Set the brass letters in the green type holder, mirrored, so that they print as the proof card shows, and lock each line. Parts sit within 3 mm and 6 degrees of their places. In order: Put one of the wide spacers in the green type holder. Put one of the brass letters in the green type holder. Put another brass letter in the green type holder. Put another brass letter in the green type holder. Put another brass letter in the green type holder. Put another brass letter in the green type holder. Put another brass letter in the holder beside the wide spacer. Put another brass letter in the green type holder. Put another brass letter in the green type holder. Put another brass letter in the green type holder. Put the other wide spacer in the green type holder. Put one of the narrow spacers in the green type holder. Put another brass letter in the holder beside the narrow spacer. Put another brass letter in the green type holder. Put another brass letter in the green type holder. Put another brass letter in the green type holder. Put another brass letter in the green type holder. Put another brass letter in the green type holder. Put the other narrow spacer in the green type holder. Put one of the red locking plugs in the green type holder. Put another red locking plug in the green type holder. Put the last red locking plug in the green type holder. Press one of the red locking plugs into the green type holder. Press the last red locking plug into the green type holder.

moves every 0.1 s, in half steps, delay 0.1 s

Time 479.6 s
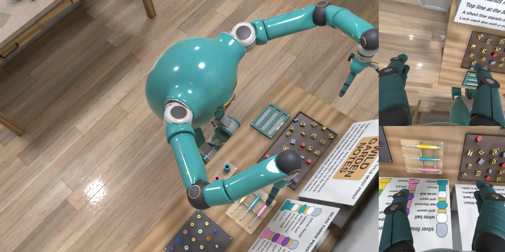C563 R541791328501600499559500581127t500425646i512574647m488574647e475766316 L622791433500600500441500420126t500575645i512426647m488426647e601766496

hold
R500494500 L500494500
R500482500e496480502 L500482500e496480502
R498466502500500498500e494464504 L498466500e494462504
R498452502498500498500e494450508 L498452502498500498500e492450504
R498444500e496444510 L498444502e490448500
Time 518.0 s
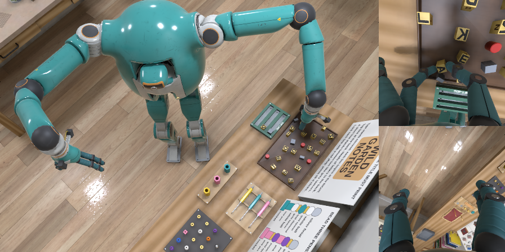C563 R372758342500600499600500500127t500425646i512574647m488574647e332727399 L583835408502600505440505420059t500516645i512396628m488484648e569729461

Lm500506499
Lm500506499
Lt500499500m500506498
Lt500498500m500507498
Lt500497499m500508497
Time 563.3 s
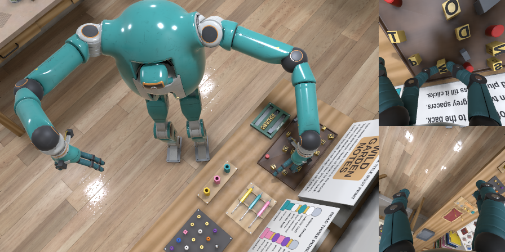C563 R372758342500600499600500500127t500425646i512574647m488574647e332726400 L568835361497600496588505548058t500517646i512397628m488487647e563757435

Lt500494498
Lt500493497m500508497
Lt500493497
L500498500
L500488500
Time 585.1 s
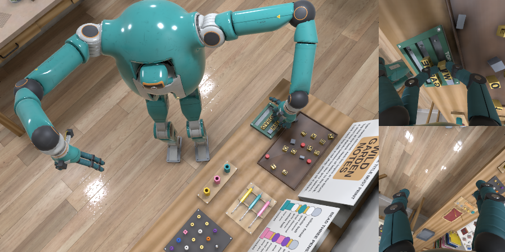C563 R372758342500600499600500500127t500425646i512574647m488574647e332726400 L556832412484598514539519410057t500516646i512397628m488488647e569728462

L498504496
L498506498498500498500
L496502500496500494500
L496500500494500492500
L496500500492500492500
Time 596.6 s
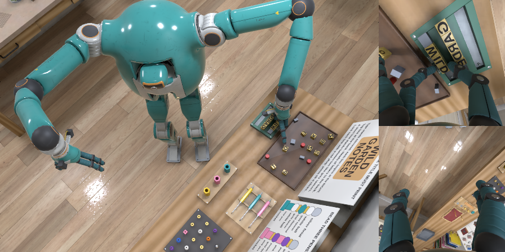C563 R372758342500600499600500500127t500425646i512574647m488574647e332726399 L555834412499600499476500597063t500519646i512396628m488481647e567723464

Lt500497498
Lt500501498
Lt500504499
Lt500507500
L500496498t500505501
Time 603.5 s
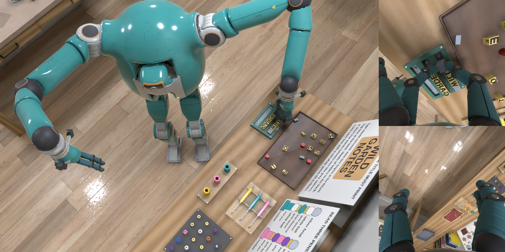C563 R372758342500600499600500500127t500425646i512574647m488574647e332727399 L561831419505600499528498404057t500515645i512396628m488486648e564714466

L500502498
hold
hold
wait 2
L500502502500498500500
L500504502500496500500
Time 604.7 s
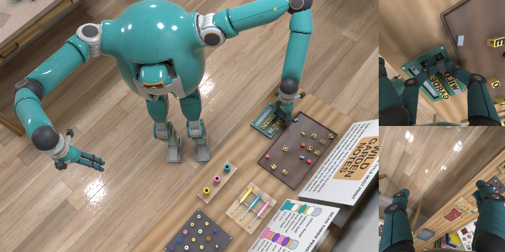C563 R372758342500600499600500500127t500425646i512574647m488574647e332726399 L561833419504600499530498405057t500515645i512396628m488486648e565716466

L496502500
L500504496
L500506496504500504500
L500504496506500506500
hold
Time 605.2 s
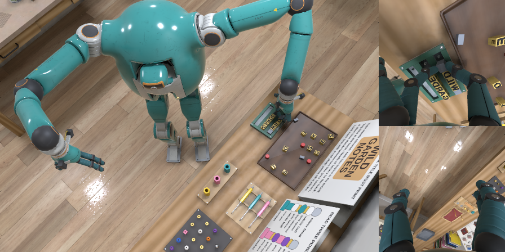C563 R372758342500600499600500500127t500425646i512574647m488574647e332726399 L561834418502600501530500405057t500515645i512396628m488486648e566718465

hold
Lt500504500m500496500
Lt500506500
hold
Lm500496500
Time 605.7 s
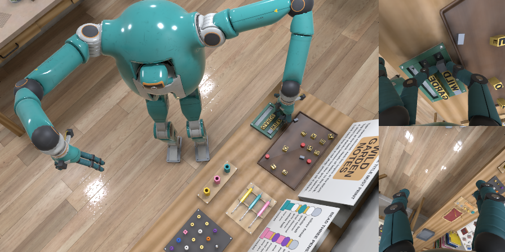C563 R372758342500600499600500500127t500425646i512574647m488574647e332726399 L561834418501600501530501405062t500519645i512396628m488483648e566719465

Lm500497499
Lm500498499
hold
Lt500500501
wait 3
L500492500
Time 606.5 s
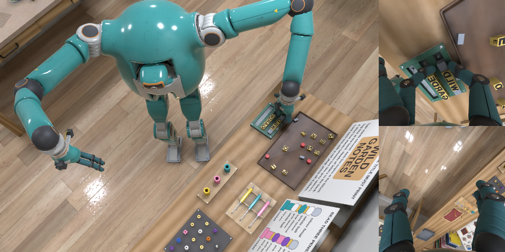C563 R372758342500600499600500500127t500425646i512574647m488574647e332726399 L561834418501600502530501405065t500521646i512396628m488480647e566719465

L500484500
L500478498
L502480494500496500500
L506484482500482500500
L509490468500464502500
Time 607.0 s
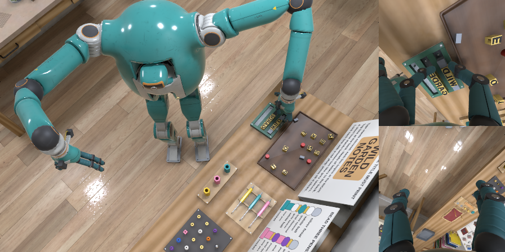C563 R372758342500600499600500500127t500425646i512574647m488574647e332726399 L561830417501600502533501406065t500521646i512396628m488480647e564716466

L515494448500440502500
L519494432500418502500
L521494426500410502500
L521494426500408502500
L523498426498408502500
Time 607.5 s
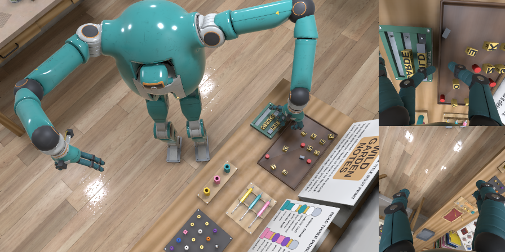C563 R372758342500600499600500500127t500425646i512574647m488574647e332726399 L566827401498600501585503447065t500521646i512396628m488480647e569729461

L523502426498408502500
L521506426498408502500
L519508428496410500500
L519510432496416500500
L517510440498426500500
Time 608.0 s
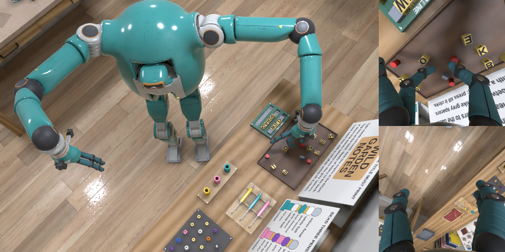C563 R372758342500600499600500500127t500425646i512574647m488574647e332726399 L571828380496600496595505530065t500521646i512396628m488480647e569745451

L511508456498446498500
L508504474498466498500
L504504488498484500500
L502504496e498494496
L500504500e500492498
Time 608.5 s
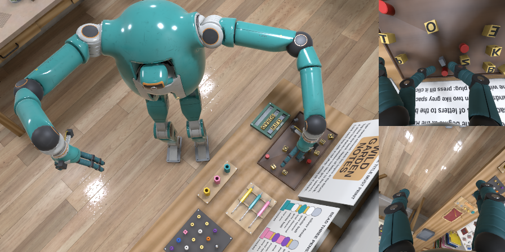C563 R372758342500600499600500500127t500425646i512574647m488574647e332726400 L574830372497600494578506562065t500521646i512396628m488480647e568749446

L500500500500500498500e500498502
hold
hold
hold
hold
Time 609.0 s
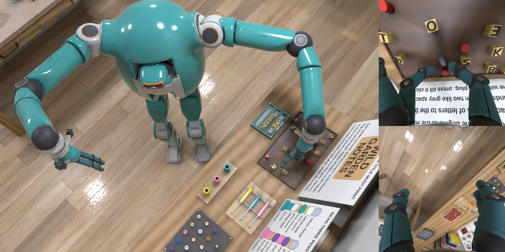C563 R372758342500600499600500500127t500425646i512574647m488574647e332726400 L574830372498600494578505562065t500521646i512396628m488480647e568749446

Lt500497500m500504500
hold
Lt500497500m500503500
hold
hold
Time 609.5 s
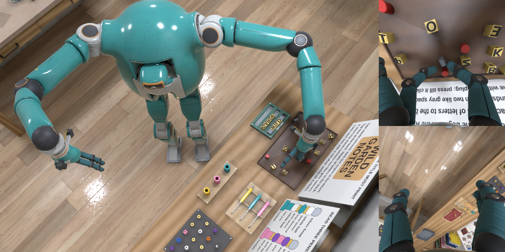C563 R372758342500600499600500500127t500425646i512574647m488574647e332726400 L574830372498600494578505562060t500517646i512396628m488484647e568749446

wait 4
L500512500
L500524502
L500526502
L500518500
hold
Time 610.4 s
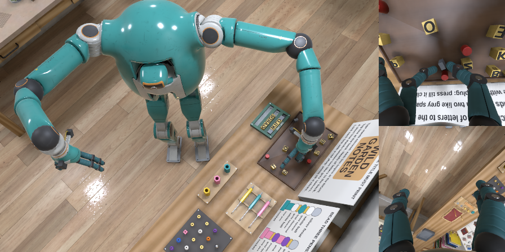C563 R372758342500600499600500500127t500425646i512574647m488574647e332726400 L574834372498600494578505562060t500517646i512396628m488484647e568751446

hold
L500500502
hold
Lt500495500m500504501
Lm500504500
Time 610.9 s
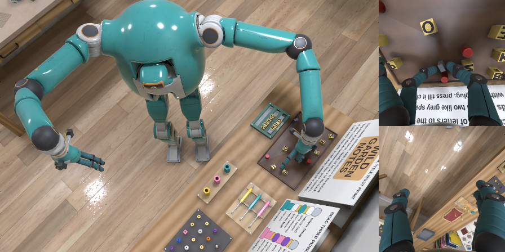C563 R372758342500600499600500500127t500425646i512574647m488574647e332726400 L574835372498600494578505562060t500517646i512396628m488484647e568751446

Lm500505499
Lm500506499
Lm500506499
Lm500506499
Lm500506498
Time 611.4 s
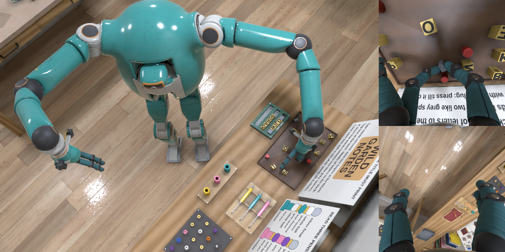C563 R372758342500600499600500500127t500425646i512574647m488574647e332726400 L574835372498600494578505562052t500513646i512396628m488490647e568751446

Lt500498498m500507497
Lt500497498m500508497
Lt500495498m500508497
Lt500493497
Lt500491497m500507497
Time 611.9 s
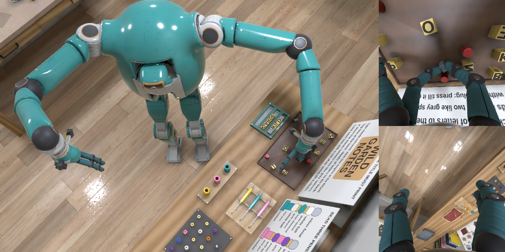C563 R372758342500600499600500500127t500425646i512574647m488574647e332726400 L574835372498600494578505562052t500514645i512396628m488493646e568751446

hold
L500498500
L500490500
L500478500
L498468500
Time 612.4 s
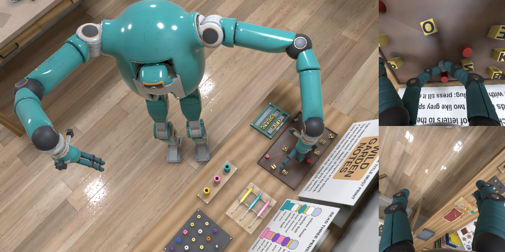C563 R372758342500600499600500500127t500425646i512574647m488574647e332726400 L574834372498600494578505562050t500512645i512396628m488492646e568750446

L494466504
L482476518500504500500
L467486535500510498500
L443490559498516496500
L425488577498520494500
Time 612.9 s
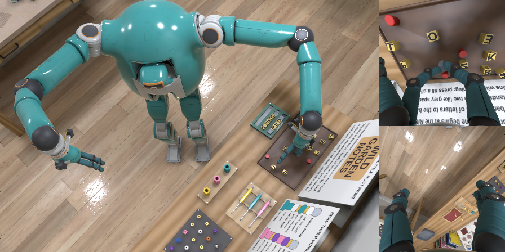C563 R372758342500600499600500500127t500425646i512574647m488574647e332726400 L568827377499600494581504558050t500512645i512396628m488492646e569740453

L415490585498522494500
L413496587498522494500
L413500587498522494500
L415504585498522494500
L421508579498522494500
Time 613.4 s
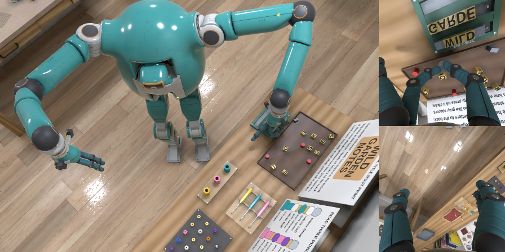C563 R372758342500600499600500500127t500425646i512574647m488574647e332726400 L546826401505599490592499540050t500512645i512396628m488492646e567724463

L431510569498520496500
L451508551498514498500
L469506533500508500500
L482516514500504500500
L492524502
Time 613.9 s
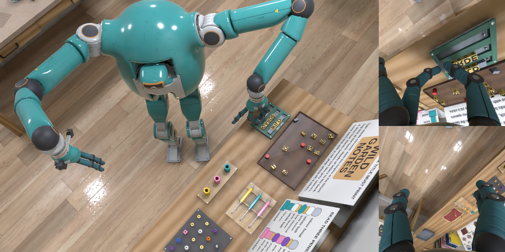C563 R372758342500600499600500500127t500425646i512574647m488574647e332726400 L532828415507599487596496528050t500512645i512396628m488492646e567722464

L500520498
L502510498
hold
hold
hold
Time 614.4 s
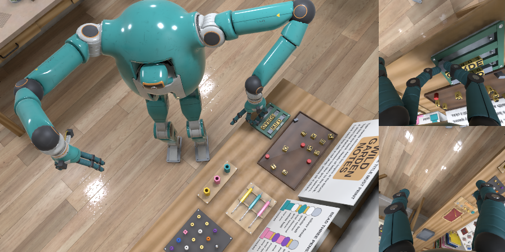C563 R372758342500600499600500500127t500425646i512574647m488574647e332726400 L531832415507599487596496527050t500512645i512396628m488492646e568726463

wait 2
L500500502500502500500
L500504504502504498500
L500506504
L500506500
L498506500
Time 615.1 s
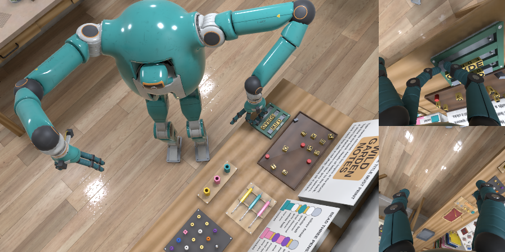C563 R372758342500600499600500500127t500425646i512574647m488574647e332726400 L531833415508599488597495526050t500512645i512396628m488492646e568727462

L496504502
L496502500
L496504498
L498504496502500502500
L500504496504500504500
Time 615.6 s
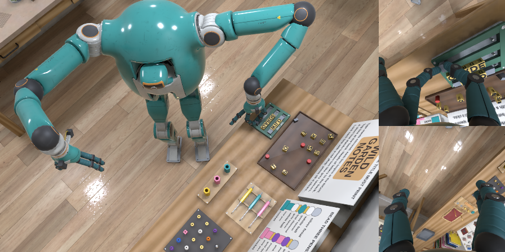C563 R372758342500600499600500500127t500425646i512574647m488574647e332726400 L531834415508599489597496526050t500512645i512396628m488492646e569729462

L500504496502500504500
L500502498502500504500t500499499m500504498
Lm500505497
L500500500500500500500t500497498m500507497
Lt500495498m500507497
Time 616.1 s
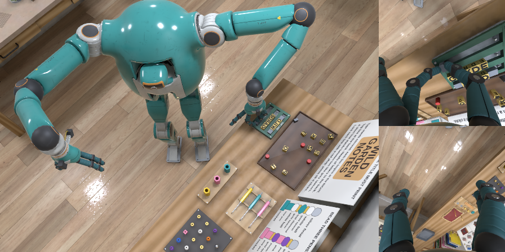C563 R372758342500600499600500500127t500425646i512574647m488574647e332726400 L531834414505599490597497525052t500513645i512396628m488492646e569730462

Lt500493497
Lt500503499m500496499
Lt500505499
hold
Lt500504501m500496500
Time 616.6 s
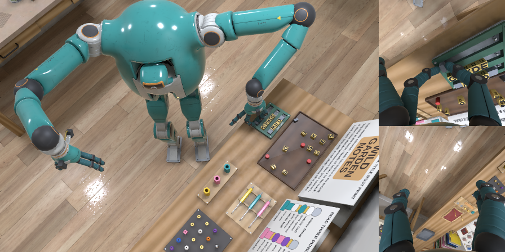C563 R372758342500600499600500500127t500425646i512574647m488574647e332726400 L531834414505599490597497525057t500517644i512396628m488489645e569730462

Lt500501501m500494501
Lt500499501
Lm500497501
Lt500499500m500499501
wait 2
L500492500t500501500
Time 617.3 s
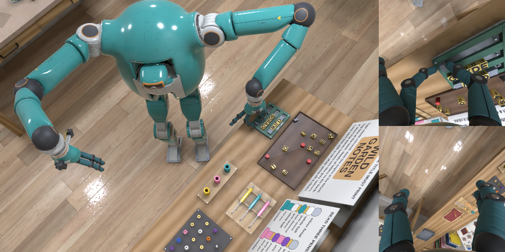C563 R372758342500600499600500500127t500425646i512574647m488574647e332726400 L531834414505599490597497525060t500517645i512396628m488483646e569730462

L500484500
L502478498
L506478496
L522482486500496500500
L544490471502492502500
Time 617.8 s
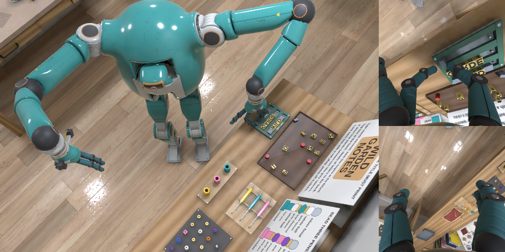C563 R372758342500600499600500500127t500425646i512574647m488574647e332726400 L532830414505599490597497526061t500518645i512396628m488483646e567724463

L571492455502486504500
L595490440502482506500
L605492434504480506500
L605498432504480504500
L605504434502480504500
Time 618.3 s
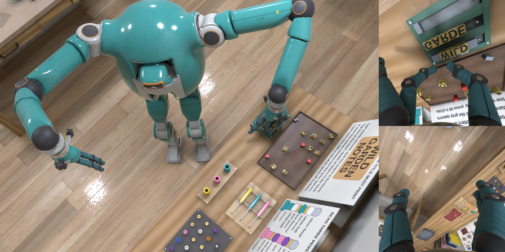C563 R372758342500600499600500500127t500425646i512574647m488574647e332726400 L554827399502600494592501540061t500518645i512396628m488483646e568727462

L603506436502480504500
L597508440502482504500
L585510447500484502500e501554464
L561510461500488502500
L540506475500492500500
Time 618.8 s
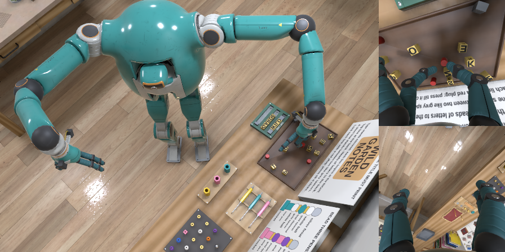C563 R372758342500600499600500500127t500425646i512574647m488574647e332727399 L579829383497600496584505555061t500518645i512396628m488483646e570742453

L520504490500496498500
L506504496
hold
hold
hold
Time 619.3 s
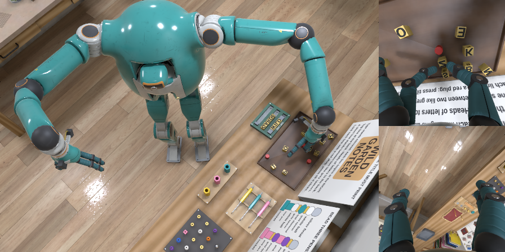C563 R372758342500600499600500500127t500425646i512574647m488574647e332727399 L583830381497600496582505557061t500518645i512396628m488483646e569744451

Lt500503500m500497500
hold
hold
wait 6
L500510502500498500500
L500522502
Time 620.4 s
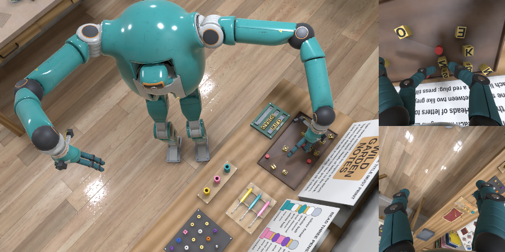C563 R372758342500600499600500500127t500425646i512574647m488574647e332727399 L583831381498600496582505557065t500520645i512396628m488481646e569744451

L500524502
L500516500
L500508500
hold
hold
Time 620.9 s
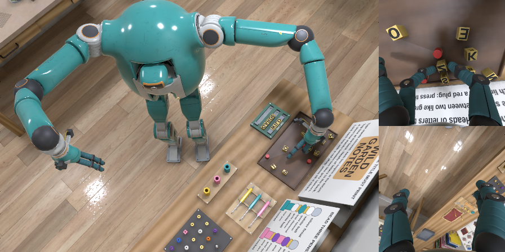C563 R372758342500600499600500500127t500425646i512574647m488574647e332727399 L583835381497600496582505558065t500520645i512396628m488481646e569746451

hold
Lt500495500m500503501
hold
Lm500503501
Lm500504500
Lm500505499
Lm500505499
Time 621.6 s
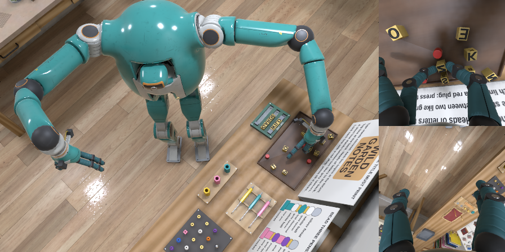C563 R372758342500600499600500500127t500425646i512574647m488574647e332727399 L583835381498600496582505558058t500516645i512396628m488484648e569746451

Lm500505499
Lt500499501m500505500
Lt500498500
Lt500496500m500505499
Lm500507498
Lt500495498m500508497
L500500500
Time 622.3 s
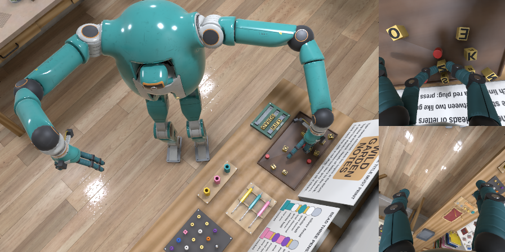C563 R372758342500600499600500500127t500425646i512574647m488574647e332727399 L583835381498600496582505558057t500516646i512396628m488487648e569746451

L500490500
L500478500
L500466500
L494464504500502500500
L480474514502518500500
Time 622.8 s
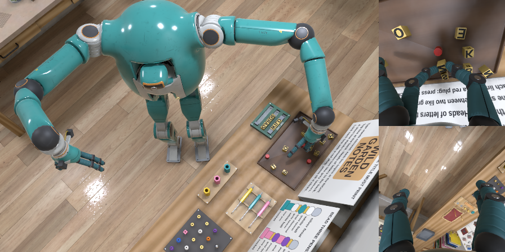C563 R372758342500600499600500500127t500425646i512574647m488574647e332727399 L583829382498600496582504557057t500516646i512396628m488487648e569742452

L462486529504540500500
L439490547504568498500
L417488563504592496500
L407488571504600496500
L407492571504602496500
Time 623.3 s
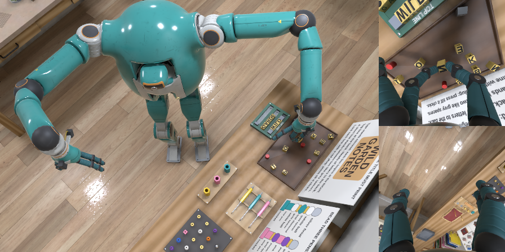C563 R372758342500600499600500500127t500425646i512574647m488574647e332727399 L567825394500600499600500502057t500516646i512396628m488487648e569729460

L407498571502602496500
L407504571502600496500
L413506567500592496500
L425508559500580498500
L445506545500560498500
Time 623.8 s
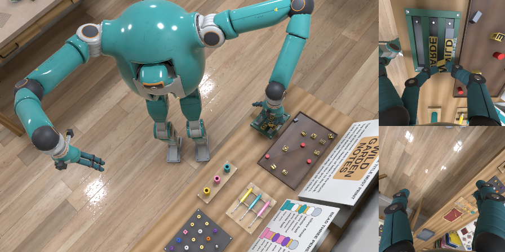C563 R372758342500600499600500500127t500425646i512574647m488574647e332727399 L543826413505600498562495422057t500516646i512396628m488487648e565718464

L464508527500538500500
L482516512500518500500
L492526502
L498520498
L502508498
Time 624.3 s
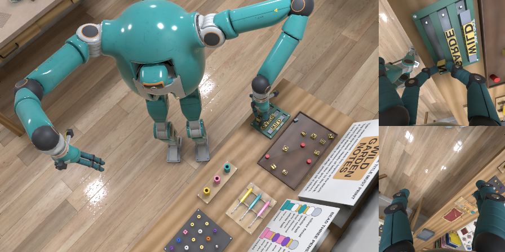C563 R372758342500600499600500500127t500425646i512574647m488574647e332727399 L536830418506600497541495409057t500516646i512396628m488487648e567722463

L500502500
hold
L500500500
hold
hold
L500500500498502500500
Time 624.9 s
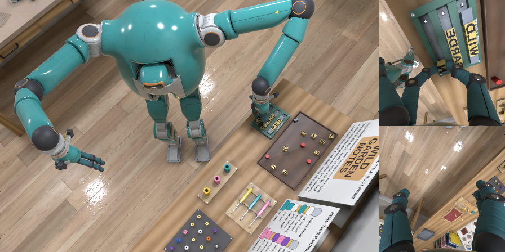C563 R372758342500600499600500500127t500425646i512574647m488574647e332727399 L536831417506600497541495409057t500516646i512396628m488487648e567722463

L500502498498502502500
L500506498498502502500
L500508498
L498506500
L496502502
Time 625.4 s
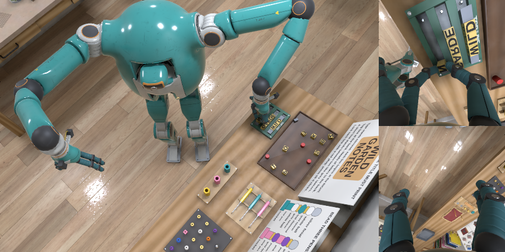C563 R372758342500600499600500500127t500425646i512574647m488574647e332727399 L536832417505600495540494408057t500516646i512396628m488487648e567723463

L496502502
L498504498
L498506496
L498506496502500502500
L500506496
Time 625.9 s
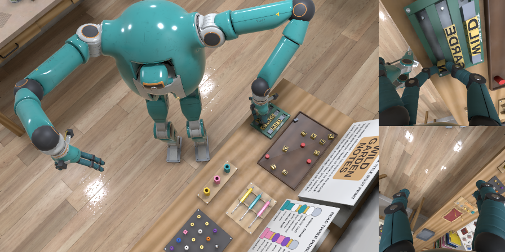C563 R372758342500600499600500500127t500425646i512574647m488574647e332727399 L535833417504600495540494408057t500516646i512396628m488487648e568724463

hold
hold
hold
Lt500505499m500496499
Lt500504499
Lt500504498
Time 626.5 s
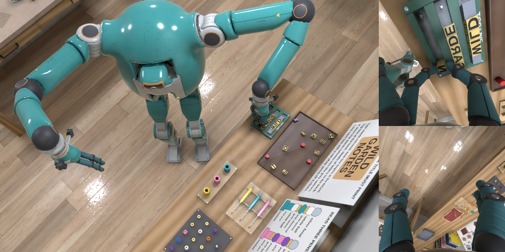C563 R372758342500600499600500500127t500425646i512574647m488574647e332727399 L536834416504600496540495408060t500518645i512396628m488485647e568726462

Lt500506500m500496501
Lt500507501m500498501
L500500500t500506503
Lt500503502
Lt500499502
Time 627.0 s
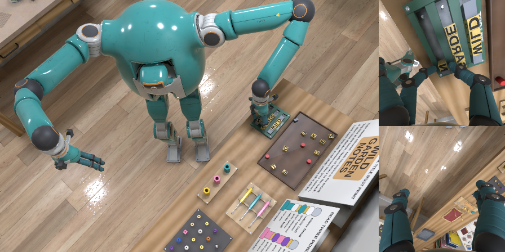C563 R372758342500600499600500500127t500425646i512574647m488574647e332727399 L535834417504600496540495408065t500522645i512396628m488482648e568726463

Lt500498502
Lt500497502
Lt500498501
Lt500500499
Lt500504499
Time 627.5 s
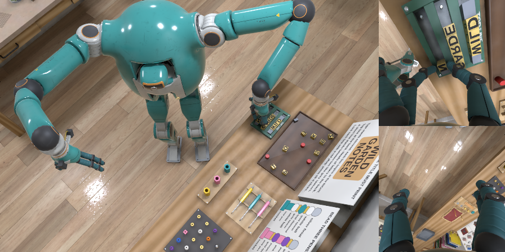C563 R372758342500600499600500500127t500425646i512574647m488574647e332727399 L536834416504600496540495408062t500518647i512396628m488482648e568726462

Lt500504499
Lt500504499
Lt500504499
Lt500504499
L500494500t500503500
